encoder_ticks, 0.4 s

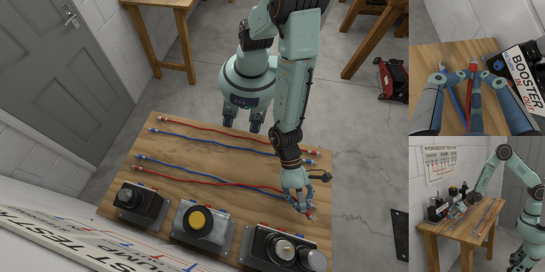R joints -22 37 116 -18 -29 86, 565 274 955, 65 44 -62, 64 -75 14, 5, tips 0 -21 145, 6 0 148, -4 1 147. Torso joints 312. Base. Camera 740 57 1631, -45 -22 -86, -29 95 -8
1802,2465,3366,1846,1721,3028,5,0,-21,145,6,0,148,-4,1,147,312,0,0,2048

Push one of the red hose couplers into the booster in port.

1731,2446,3410,2277,1682,2824,36,0,5,130,-33,-19,111,32,-18,110,312,0,0,2048
